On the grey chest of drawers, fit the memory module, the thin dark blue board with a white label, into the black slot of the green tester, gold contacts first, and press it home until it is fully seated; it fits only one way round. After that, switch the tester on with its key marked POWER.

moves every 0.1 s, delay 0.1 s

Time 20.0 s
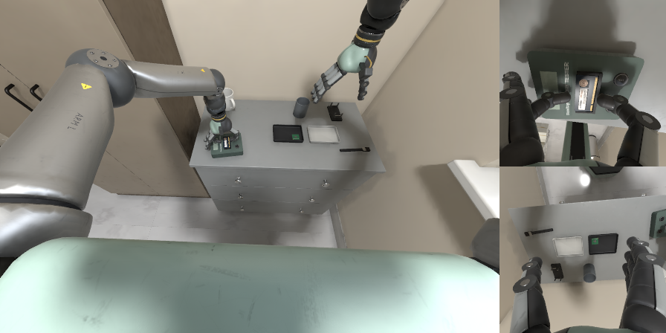C558 R574585372500600500400500503126t500425645i523574647m500574647r477574647e599507302 L473654380505600497599496513039t500531629i523405636m500474631r477409638e433546326

Lt500500499i500493494r500492494
Lt500497500i500493494r500493495
Lt500496500i500496496
Li500496496r500498498
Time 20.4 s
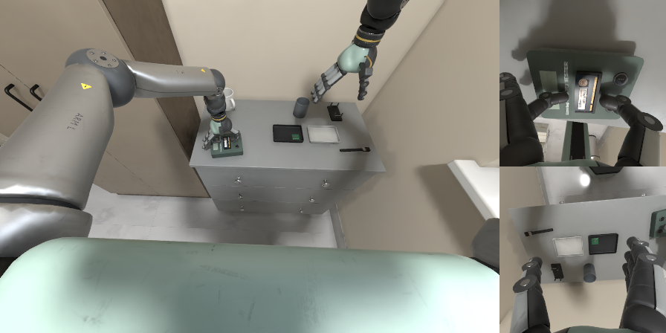C558 R574585372500600500400500503126t500425645i523574647m500574647r477574647e599507302 L473654380505600497599496513042t500532629i523400632m500473631r477399630e433545326

Lt500498500
Li500498498
L499499499
L499498499t500501500m500498500
L499496499t500503500m500496500
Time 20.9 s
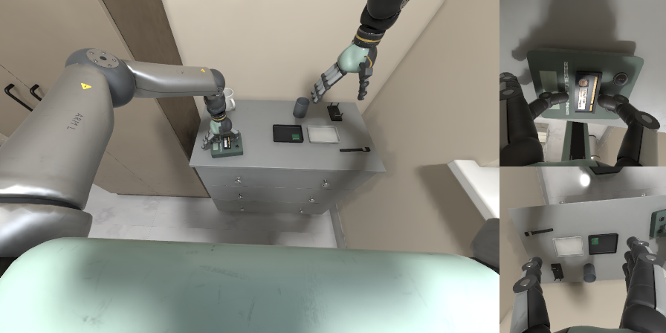C558 R574585372500600500400500503126t500425645i523574647m500574647r477574647e599507302 L473654380505600497599496513040t500530629i523402633m500472631r477398629e433545326

L499494499t500501500i500497498m500499500
L496491498500499503500t500504501m500496501
L492487496500499506500t500506506i500496496m500494505
L489486496500500508500t500510511i500497497m500490510
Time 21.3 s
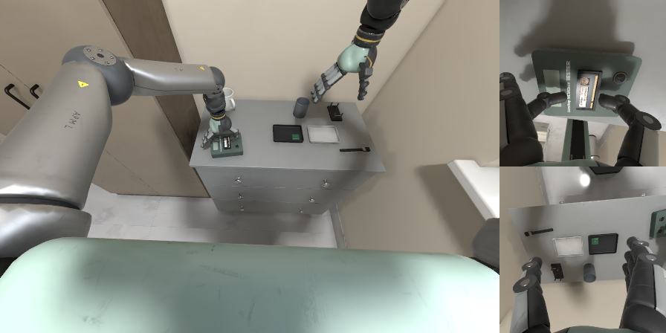C558 R574585372500600500400500503126t500425645i523574647m500574647r477574647e599507302 L472652380503600497599498514044t500532629i523401632m500470631r477398629e433544326

L487486497500500510500t500509511m500491510
L486489496500500511500
L486493497500500511500
L489498496500500509500
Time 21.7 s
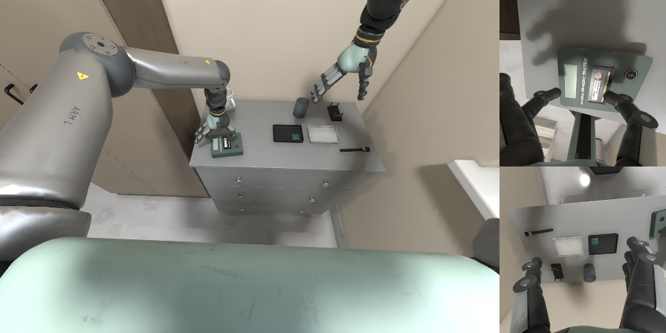C558 R574585372500600500400500503126t500425645i523574647m500574647r477574647e599507302 L467646379489599497598511514065t500542640i523398629m500459642r477398629e436539326

L492501497500500506500
L495501497
L498500498
hold
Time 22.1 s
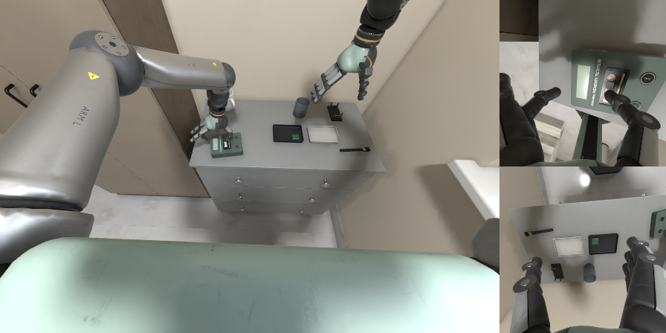C558 R574585372500600500400500503126t500425645i523574647m500574647r477574647e599507302 L463646378480598497597521514067t500543642i523398629m500459642r477398629e440539326

hold
hold
L500501499
L501503500
L501504499
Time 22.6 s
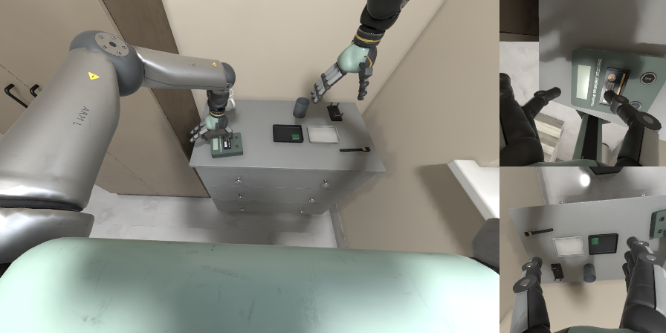C558 R574585372500600500400500503126t500425645i523574647m500574647r477574647e599507302 L463646378480598497597521514066t500542641i523398629m500459642r477398629e440539326

L500504498
L499503498501500500500
L499502499
L499503499
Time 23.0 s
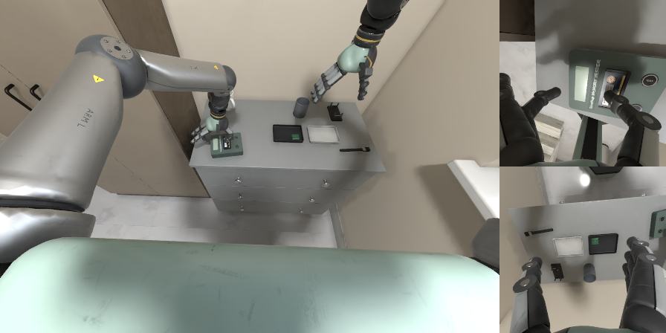C558 R574585372500600500400500503126t500425645i523574647m500574647r477574647e599507302 L463648378480598497597521514066t500542641i523398629m500459642r477398629e441541326

L499504499t500501500
L499505499
L499499499
Lt500503501
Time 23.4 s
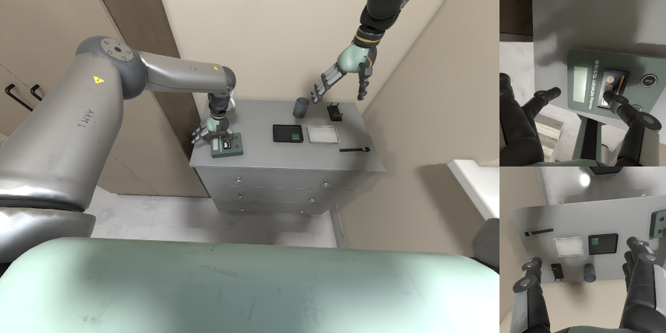C558 R574585372500600500400500503126t500425645i523574647m500574647r477574647e599507303 L464649379480598498597520514064t500541640i523398629m500459642r477398629e440541327

hold
Lt500501500
hold
Lt500501500
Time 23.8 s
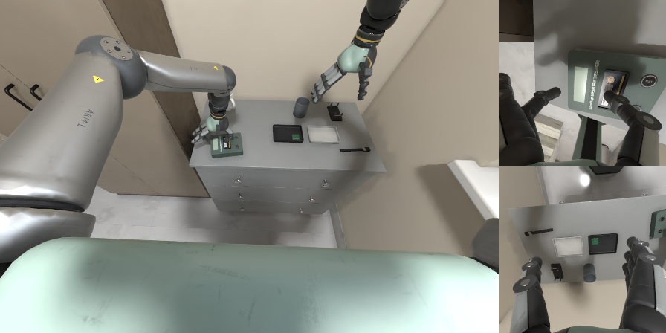C558 R574585372500600500400500503126t500425645i523574647m500574647r477574647e599507302 L464649378480598497597520514066t500542641i523398629m500459642r477398629e441541327

L499498498
L499494498
L504492497
L511492493
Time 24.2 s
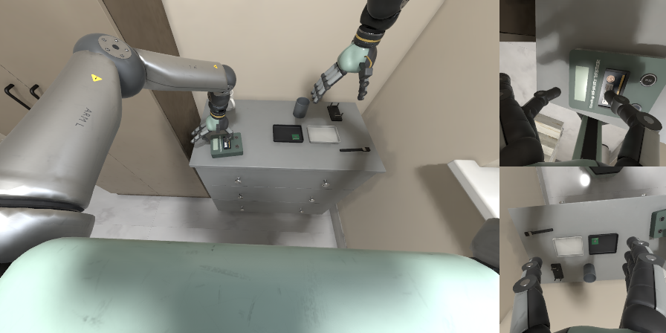C558 R574585372500600500400500503126t500425645i523574647m500574647r477574647e599507302 L464647378480598498597520514066t500543641i523398629m500459642r477398629e440540326

L518495490500501501500
L523498489
L523502489
L517507492
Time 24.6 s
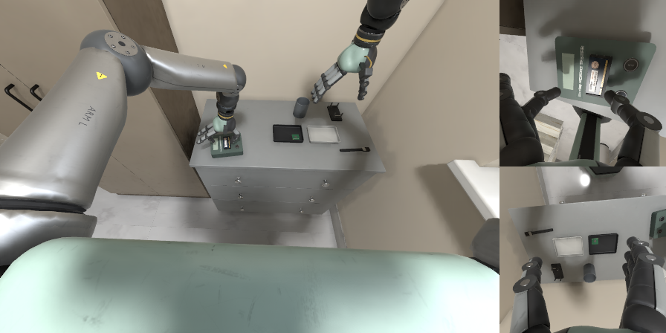C558 R574585372500600500400500503126t500425645i523574647m500574647r477574647e599507302 L472646375479598498597521513066t500543641i523398629m500459642r477398629e444539326

L510508494
hold
L500499499500500500500
hold
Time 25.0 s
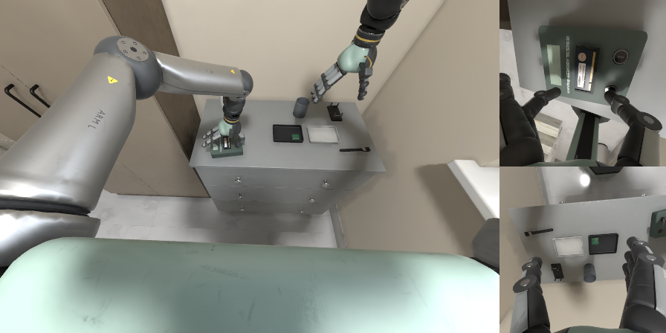C558 R574585372500600500400500503126t500425645i523574647m500574647r477574647e599507302 L476649373479598498597522513066t500543641i523398629m500459642r477398629e448541326

hold
hold
L500499498
L500499498500499499500
L499500499
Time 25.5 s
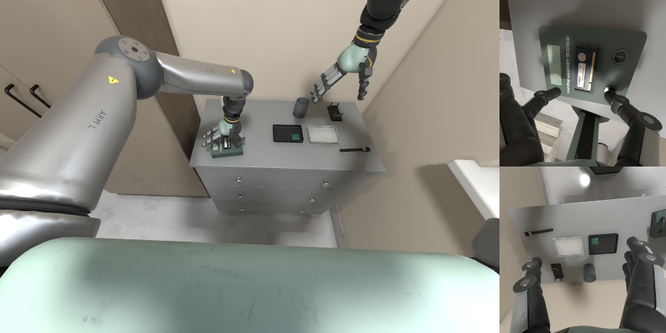C558 R574585372500600500400500503126t500425645i523574647m500574647r477574647e599507302 L476648373478598497597522513066t500543641i523398629m500459642r477398629e448541326

L499502499
L499503499
L499503499
L499503499
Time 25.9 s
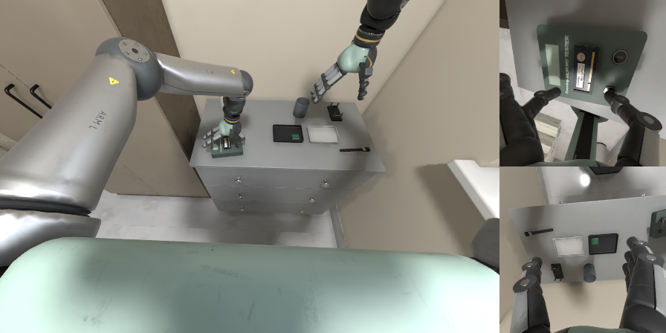C558 R574585372500600500400500503126t500425645i523574647m500574647r477574647e599507302 L477649373479598497597521514066t500543641i523398629m500459642r477398629e448542327

L499503498
L499499499
hold
hold
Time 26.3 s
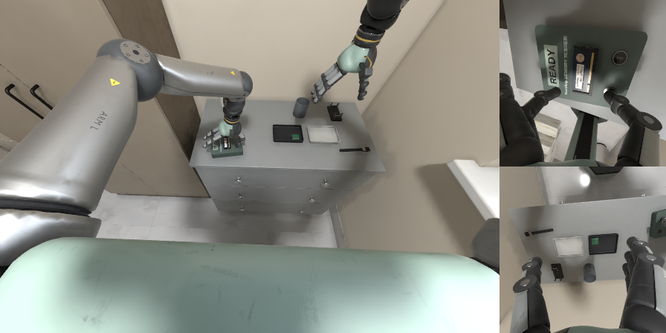C558 R574585372500600500400500503126t500425645i523574647m500574647r477574647e599507303 L477650373480598497597521514066t500542641i523398629m500459642r477398629e448542327

hold
hold
hold
L499493496500500498500t500502502m500499502
L498485493500500496500t500503503
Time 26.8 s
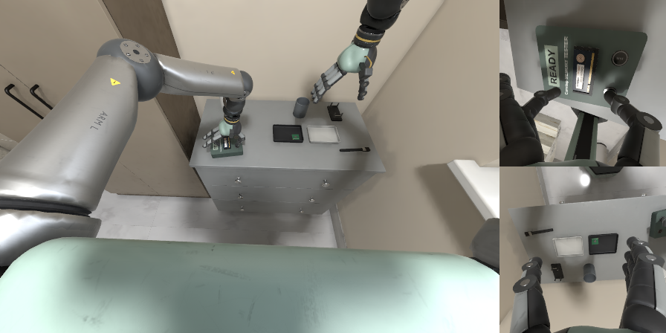C558 R574585372500600500400500503126t500425645i523574647m500574647r477574647e599507302 L477649373480598497597521514066t500543641i523398629m500459642r477398629e448542327

L497475492501500494500t500505504m500496504
L497467490501500492500t500501502m500499502
L498463489501500491500t500503502m500497502
L498464489501500491500t500505501m500495501
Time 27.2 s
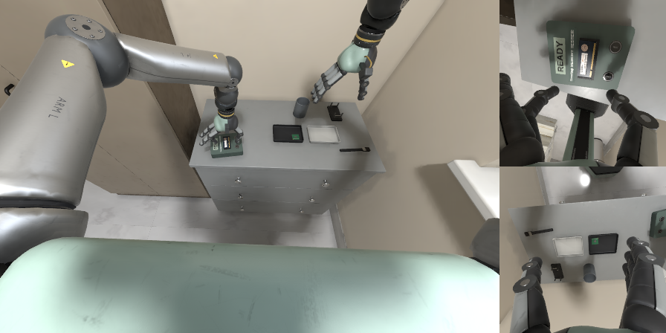C558 R574585372500600500400500503126t500425645i523574647m500574647r477574647e599507302 L476638370490599499599510514073t500547644i523398629m500456646r477398629e436534325

L498473492500500492500t500508501m500491501
L499483495500500495500t500510500m500489500
L500492497500500498500t500512500m500488500
hold
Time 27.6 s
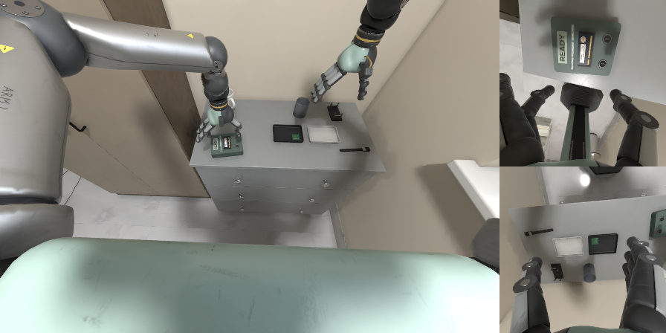C558 R574585372500600500400500503126t500425645i523574647m500574647r477574647e599507302 L476628367499600500599501514091t500555645i523398629m500446647r477398629e425527322

hold
hold
L499499498
hold
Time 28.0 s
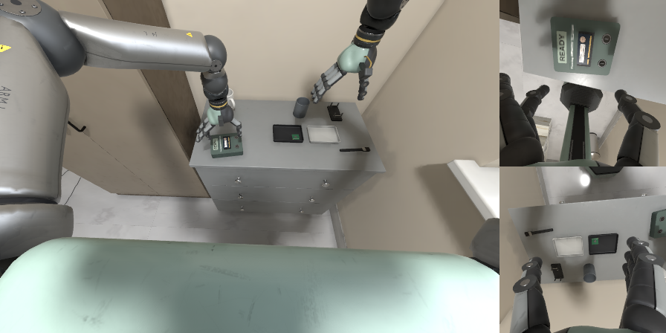C558 R574585372500600500400500503126t500425645i523574647m500574647r477574647e599507302 L476627367499600500599501514104t500561645i523398629m500440647r477398629e424527322

hold
hold
hold
hold
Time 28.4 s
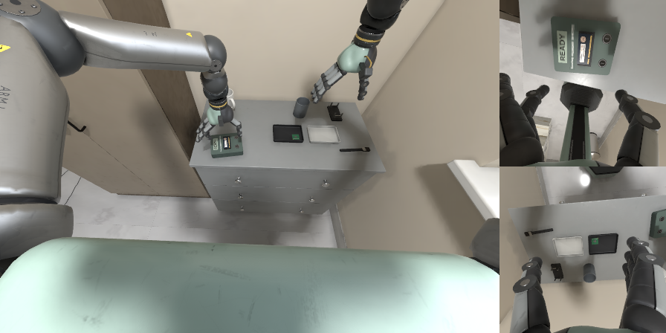C558 R574585372500600500400500503126t500425645i523574647m500574647r477574647e599507302 L476627367499600500599501514105t500562645i523398629m500440647r477398629e424527322

hold
hold
hold
hold
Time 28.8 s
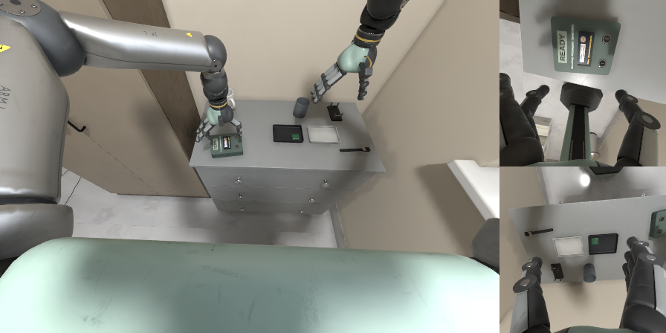C558 R574585372500600500400500503126t500425645i523574647m500574647r477574647e599507302 L476627367499600500599501514105t500562645i523398629m500440647r477398629e424527322

done
